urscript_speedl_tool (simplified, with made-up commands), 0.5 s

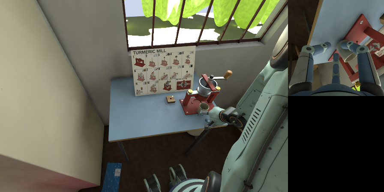R 368 639 379, -7 85 52, -12 -52 84, 31, tips 0 -24 146, 20 12 146, -20 12 146. Base. Camera 676, 0 77 64, 100 0 0

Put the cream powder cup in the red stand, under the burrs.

speedl(in_tool([-0.001, 0.042, 0.023, 0.00, 0.00, 0.00]), a=5)
rq_move(198)
set_thumb([0.000, 0.000, 0.000])
set_index([0.000, 0.000, 0.000])
set_middle([0.000, 0.000, 0.000])
set_base([0.000, 0.000, 0.000])
